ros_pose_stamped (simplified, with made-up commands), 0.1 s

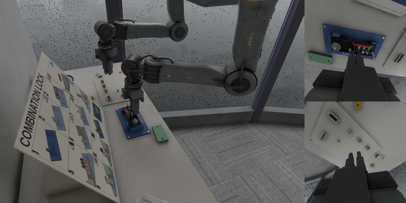R 347 -244 89, 0 0 -100, 78 -62 0, 12. L 304 50 46, 0 0 -100, 0 -100 0, 6. Base. Camera 494 698 595, -31 -74 -60, -93 37 2
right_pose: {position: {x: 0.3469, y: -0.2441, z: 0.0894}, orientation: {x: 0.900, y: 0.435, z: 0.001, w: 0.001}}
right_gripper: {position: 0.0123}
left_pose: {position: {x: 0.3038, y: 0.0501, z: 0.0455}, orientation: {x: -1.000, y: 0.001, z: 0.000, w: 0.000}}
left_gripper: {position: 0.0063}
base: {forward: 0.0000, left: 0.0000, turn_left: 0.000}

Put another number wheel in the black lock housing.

right_pose: {position: {x: 0.3471, y: -0.2439, z: 0.0895}, orientation: {x: 0.900, y: 0.435, z: 0.001, w: 0.001}}
left_pose: {position: {x: 0.3039, y: 0.0501, z: 0.0454}, orientation: {x: -1.000, y: 0.001, z: -0.001, w: 0.000}}
left_gripper: {position: 0.0213}
base: {forward: -0.0001, left: 0.0002, turn_left: 0.000}
